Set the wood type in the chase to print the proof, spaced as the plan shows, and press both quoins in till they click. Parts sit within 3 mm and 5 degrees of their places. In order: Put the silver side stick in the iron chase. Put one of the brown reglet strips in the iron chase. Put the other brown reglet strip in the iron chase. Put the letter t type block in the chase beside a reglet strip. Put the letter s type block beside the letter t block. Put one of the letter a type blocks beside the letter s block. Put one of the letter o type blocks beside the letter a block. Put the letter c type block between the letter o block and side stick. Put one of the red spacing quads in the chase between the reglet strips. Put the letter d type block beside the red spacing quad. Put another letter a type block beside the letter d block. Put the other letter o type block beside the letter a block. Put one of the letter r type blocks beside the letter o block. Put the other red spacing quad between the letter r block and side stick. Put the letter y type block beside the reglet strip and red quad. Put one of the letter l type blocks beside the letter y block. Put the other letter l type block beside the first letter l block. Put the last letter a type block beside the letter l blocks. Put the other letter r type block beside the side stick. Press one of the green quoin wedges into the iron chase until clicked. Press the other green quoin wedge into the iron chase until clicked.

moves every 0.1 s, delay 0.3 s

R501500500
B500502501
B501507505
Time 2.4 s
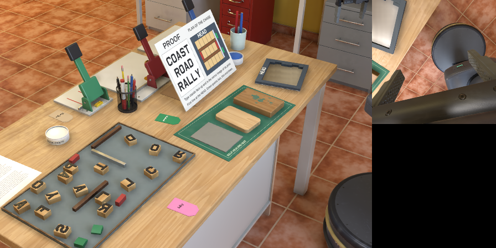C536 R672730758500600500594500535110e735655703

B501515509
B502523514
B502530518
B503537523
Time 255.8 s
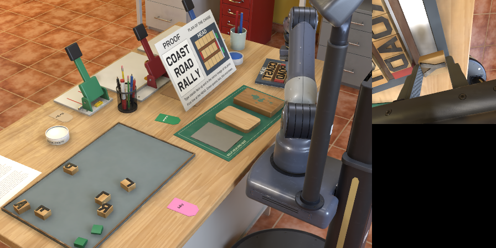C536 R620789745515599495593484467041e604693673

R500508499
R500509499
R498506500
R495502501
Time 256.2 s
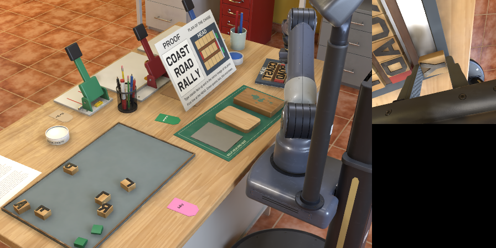C536 R621793745516598494593483467041e604695674

R493500502
R494499501501500501500
R497500500502500506500
R500501499504500510500
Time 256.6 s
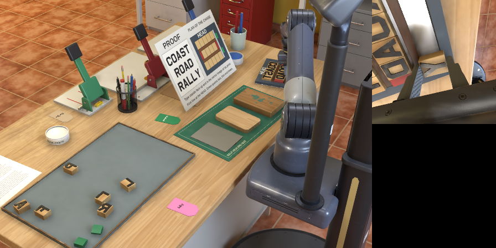C536 R619794746516598494593483467041e603696675

R501504499504500511500
R501505498503500509500
R500505497502500505500
R499504497501500502500
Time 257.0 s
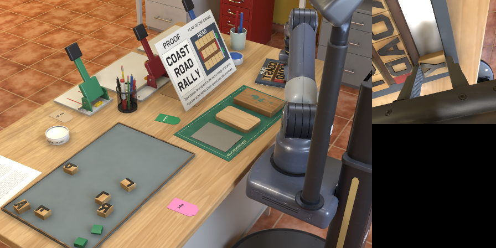C536 R619795746504600498594495467041e606695673

hold
hold
hold
R500500499500500500510
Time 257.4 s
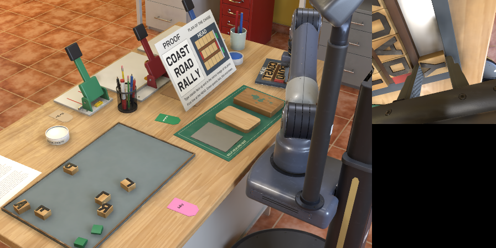C536 R618797745500600500594500466041e608694673

R500500499500500500505
hold
hold
hold
hold
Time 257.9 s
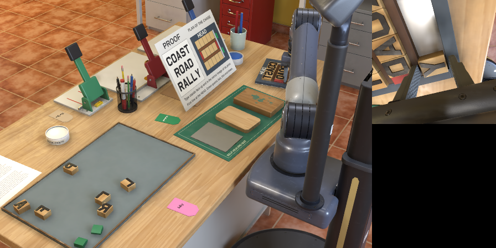C536 R619797745500600500594500466046e608695673

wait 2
R500493499
R499486498
R495480495
R489478489
R479481477500502500500
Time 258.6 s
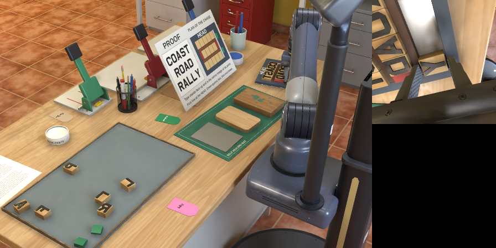C536 R618795745500600500594500466046e608693672

R468485466500503500500
R461489460500503500500
R457492456500503500503
R456494455500504500500
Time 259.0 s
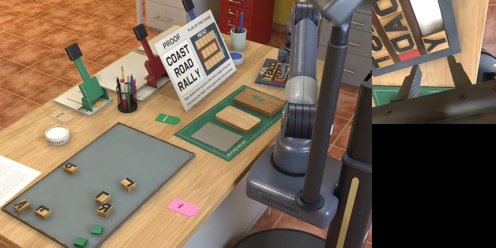C536 R607786734500600500593500464046e603683664

R455494454500504500500
R456494454499503501500
R456494454499503501500
R457495456500504500500
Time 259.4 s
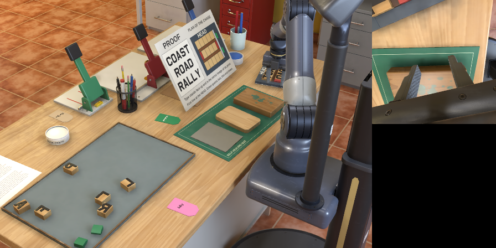C536 R591784717500600501591500459049e594671651

R457495456500504500503
R456496455499503501500
R456497455499503501500
R455498455500504501500
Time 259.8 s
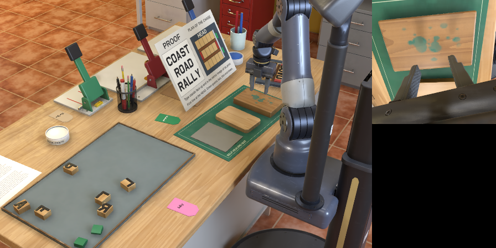C536 R569781694500600500589500454052e587664637

R456498455500504501500
R457499456499503501500
R455499455499503501503
R455500456499504500500
